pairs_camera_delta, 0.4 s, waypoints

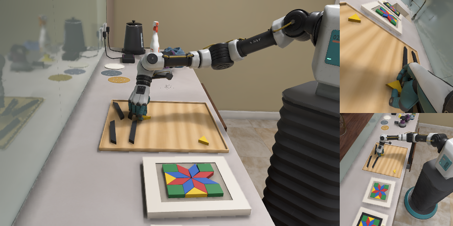R -112 26 1333, -6 92 38, -17 37 -91, 15, tips 17 26 106, 17 67 108, 6 43 69, -10 41 62, -21 40 55. Base. Camera 548, 6 -92 -38

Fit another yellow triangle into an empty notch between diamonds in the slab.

position x=+1 y=-12 z=-6 rotation rx=+0.0 ry=-0.2 rz=-0.1 grip=-3 thumb thumb_x=+0 thumb_y=+2 thumb_z=+0 index index_x=+0 index_y=-2 index_z=-1 middle middle_x=+0 middle_y=+0 middle_z=+0 ring ring_x=+0 ring_y=+0 ring_z=+0 little little_x=+0 little_y=+0 little_z=+0 | base forward=+0 left=+0 turn_left=+0.0
